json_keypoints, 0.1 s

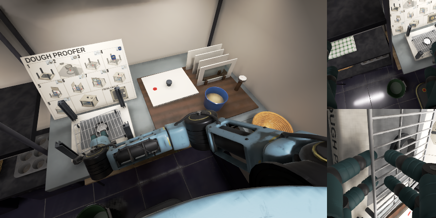R 452 121 63, 69 9 -72, 71 9 70, 7, tips 18 -12 130, 19 11 130, -19 11 130, -19 -12 131. L 329 465 658, 72 -12 -68, -28 -95 -14, 112, tips 19 66 131, 19 -66 131, -19 -66 131, -19 66 131. Base. Head -20 54. Camera 120 -22 656, 55 -20 -81, -34 -94 0
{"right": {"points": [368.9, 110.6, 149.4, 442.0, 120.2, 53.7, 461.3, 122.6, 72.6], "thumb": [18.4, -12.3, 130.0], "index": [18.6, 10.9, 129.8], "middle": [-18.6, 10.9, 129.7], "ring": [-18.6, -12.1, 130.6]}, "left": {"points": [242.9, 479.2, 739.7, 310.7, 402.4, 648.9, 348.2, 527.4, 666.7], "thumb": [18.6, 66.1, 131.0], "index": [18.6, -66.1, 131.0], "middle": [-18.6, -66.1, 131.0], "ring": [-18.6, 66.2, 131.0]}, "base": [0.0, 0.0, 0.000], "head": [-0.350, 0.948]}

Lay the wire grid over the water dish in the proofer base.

{"right": {"points": [380.6, 111.9, 175.9, 454.6, 121.4, 81.4, 469.1, 123.3, 95.0], "thumb": [18.4, -1.9, 125.6], "index": [18.6, -5.1, 122.8], "middle": [-18.6, -5.7, 121.8], "ring": [-18.6, 4.5, 122.7]}, "left": {"points": [243.0, 479.1, 739.6, 310.9, 402.4, 648.8, 348.4, 527.3, 666.7]}}
